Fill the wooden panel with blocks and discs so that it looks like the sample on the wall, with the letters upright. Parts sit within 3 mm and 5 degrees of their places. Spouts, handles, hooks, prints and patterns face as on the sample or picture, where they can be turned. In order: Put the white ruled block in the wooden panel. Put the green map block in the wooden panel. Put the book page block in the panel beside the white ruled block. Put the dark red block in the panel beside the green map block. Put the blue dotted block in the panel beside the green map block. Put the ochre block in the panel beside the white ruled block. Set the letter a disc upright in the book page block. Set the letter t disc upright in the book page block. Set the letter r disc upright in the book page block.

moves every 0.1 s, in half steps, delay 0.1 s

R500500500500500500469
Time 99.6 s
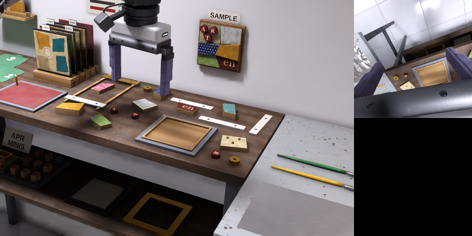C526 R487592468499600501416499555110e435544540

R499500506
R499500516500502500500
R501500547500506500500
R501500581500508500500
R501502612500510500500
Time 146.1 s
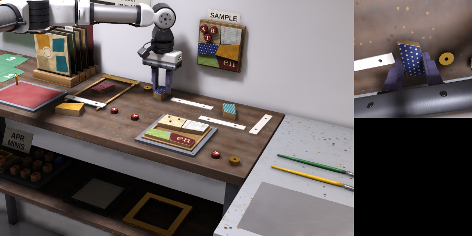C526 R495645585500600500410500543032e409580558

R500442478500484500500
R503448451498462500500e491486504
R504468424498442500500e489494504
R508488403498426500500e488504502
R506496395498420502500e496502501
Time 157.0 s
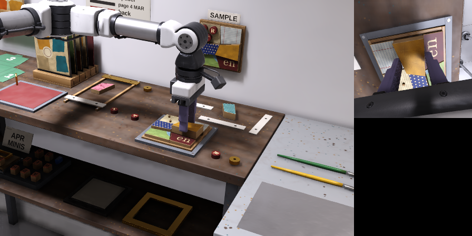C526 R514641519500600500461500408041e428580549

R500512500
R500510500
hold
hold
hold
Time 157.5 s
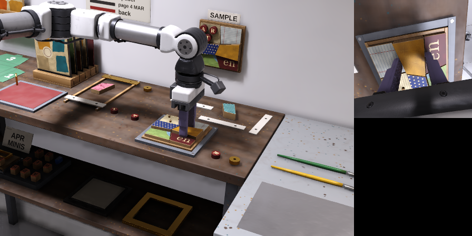C526 R514644519500600500461500408041e428582549

R500500500500500500510
R500500500500500500506
hold
hold
hold
hold
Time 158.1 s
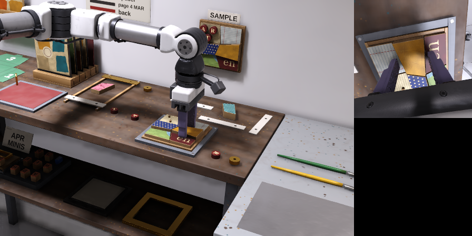C526 R514644519500600500461500408050e428582549

R500496500
R498486500
R491472508500508500487
R477460519502520500500
R454464535502540500500
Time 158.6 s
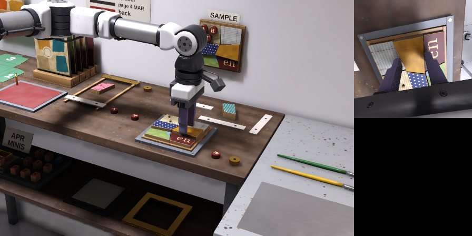C526 R513641519500600500460500408034e428580550

R430478550500558500500
R414494563500572500500
R409500568502578500500
R407500569502580500500
R409502568502580502500
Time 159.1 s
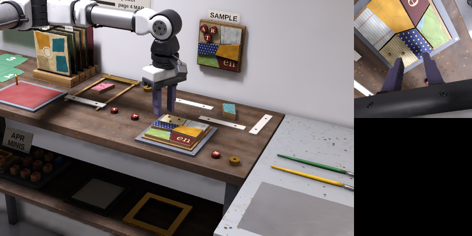C526 R496636531501600500421501439034e409577558

R420510560500570502500
R439526544500554502500
R464532527500534500500e462520503
R484530513e482524499
R495520505500504500500e496516499
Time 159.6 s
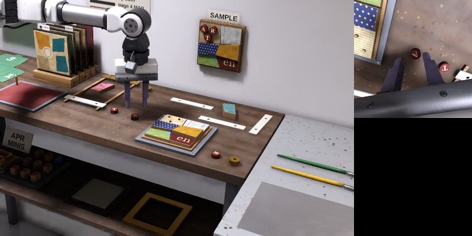C526 R479640544500600500401500487034e390578561

hold
hold
hold
hold
R500508500
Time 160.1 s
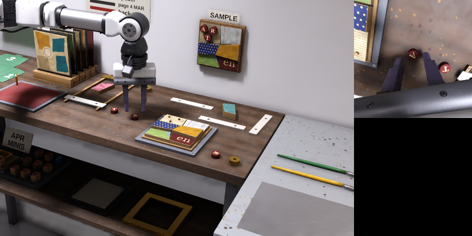C526 R478643545500600500401500489034e389580561

R500516498
R498524498
R500526500500500500466
R500522500
R500514500
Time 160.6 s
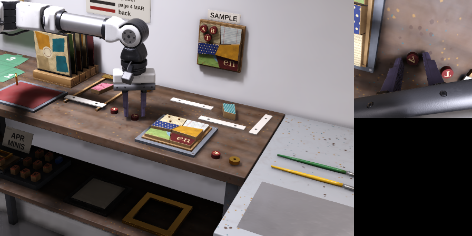C526 R478647545500600500401500489034e389582561

hold
hold
hold
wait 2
R500492500
R500480500
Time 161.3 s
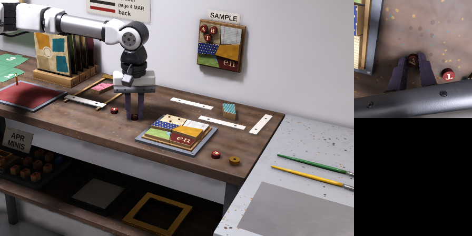C526 R478649545500600500401500489020e389583561

R504458499500504500500
R509444496500512500500
R527450493500532500500
R545468489500552500500
R559486487500568500500
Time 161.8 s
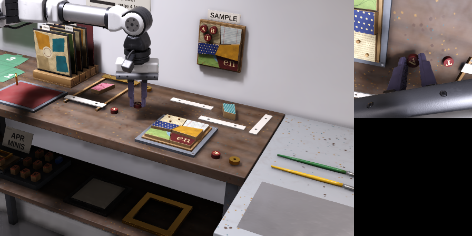C526 R481638544500600500400500503020e391577561

R564494486502574500500
R568498485502578500500
R566500485502576498500
R557502487500566498500
R543504490502552498500
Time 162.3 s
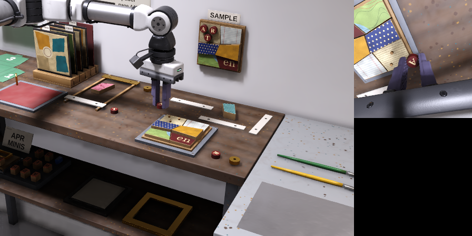C526 R497637540500600500422500562020e407575558

R525510493502532500500
R512514498500516500500
R504512501500504500500
hold
hold
